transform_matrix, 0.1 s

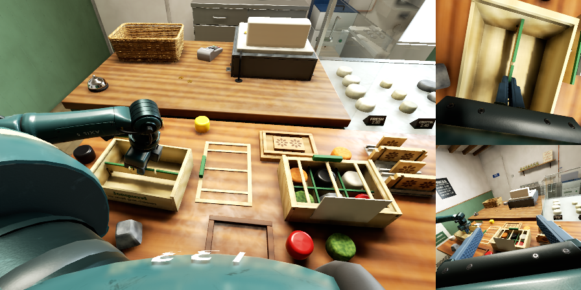R 379 -344 1208, 63 77 -7, 77 -63 -5, 110. L 313 416 915, -10 29 -95, 94 33 0, 4. Base. Head 30 46. Camera 99 40 1399, 60 35 -72, 50 -87 0
right matrix: 0.081 0.774 0.628 0.379 0.024 -0.632 0.775 -0.344 0.996 -0.048 -0.070 1.208; gripper: 0.110
left matrix: -0.315 0.944 -0.101 0.313 0.898 0.331 0.288 0.416 0.306 0.000 -0.952 0.915; gripper: 0.004
base: 0.000 0.000 0.000
head: 0.522 0.801

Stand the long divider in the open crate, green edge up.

left matrix: -0.316 0.943 -0.101 0.312 0.898 0.331 0.289 0.417 0.306 0.001 -0.952 0.910; gripper: 0.000
